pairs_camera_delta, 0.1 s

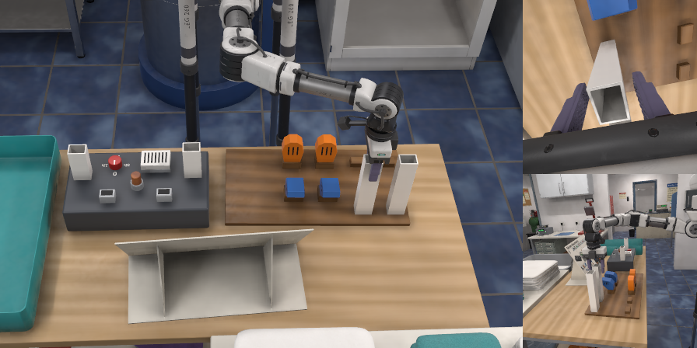R 270 -18 1814, -3 65 76, -2 -76 65, 54. Base. Camera 1541, 3 -65 -76

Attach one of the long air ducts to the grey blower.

position x=+0 y=+0 z=+0 grip=-40 | base forward=+0 left=+0 turn_left=+0.0
